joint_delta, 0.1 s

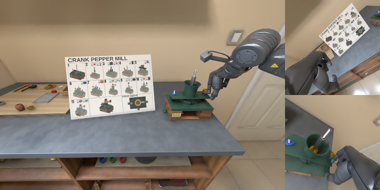R joints 135 51 -98 91 -101 83 -126, 608 -301 135, 0 0 -100, 97 -25 0, 20, tips 15 20 124, 15 67 125, 6 43 74, -10 40 66, -22 39 59. L joints 163 65 -80 106 108 -115 47, 341 314 304, 0 0 -100, -100 -1 0, 18, tips 17 -24 106, 17 -70 108, 6 -44 74, -10 -40 66, -21 -39 59. Torso joints 133. Base. Head 0 17. Camera 214 -1 367, 86 0 -52, 0 -100 0

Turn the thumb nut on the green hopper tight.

R492452491457504484505503t500500500i500507501m500501500r500500499l500500500 L500499500499500500500501i500500500m500500500r500500499l500500500 B500500501 E500501
